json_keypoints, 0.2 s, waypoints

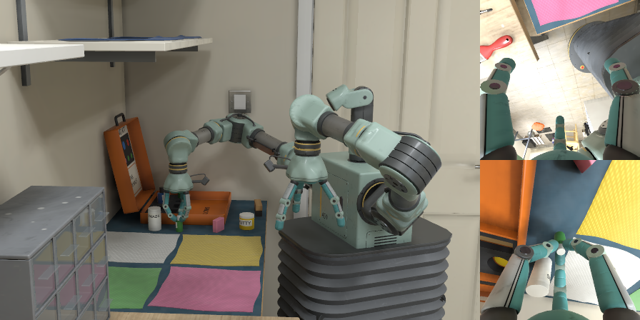R 446 -405 51, 0 0 -100, 57 82 0, 9, tips 0 -11 147, 12 7 147, -11 7 147. L 301 232 224, 0 0 -100, -17 -99 0, 142, tips 0 82 147, 71 -41 147, -71 -41 147. Base. Camera 889 1431 643, -33 -92 -21, -94 33 0
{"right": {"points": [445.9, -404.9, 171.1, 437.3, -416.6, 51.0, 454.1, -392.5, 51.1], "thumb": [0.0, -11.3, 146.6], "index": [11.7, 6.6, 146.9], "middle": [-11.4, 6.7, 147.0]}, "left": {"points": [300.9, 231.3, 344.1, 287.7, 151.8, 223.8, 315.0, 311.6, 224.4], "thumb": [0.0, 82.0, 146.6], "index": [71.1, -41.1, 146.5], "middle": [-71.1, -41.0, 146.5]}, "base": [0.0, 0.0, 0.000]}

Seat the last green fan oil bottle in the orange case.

{"right": {"points": [445.9, -405.2, 175.7, 440.0, -413.0, 55.7, 451.5, -396.6, 55.7], "thumb": [0.0, -3.6, 142.9], "index": [1.2, 0.7, 141.0], "middle": [-0.6, 1.0, 141.1]}, "left": {"points": [300.9, 231.6, 344.0, 287.7, 152.1, 223.7, 315.1, 311.8, 224.3]}, "base": [0.1, -0.1, 0.000]}
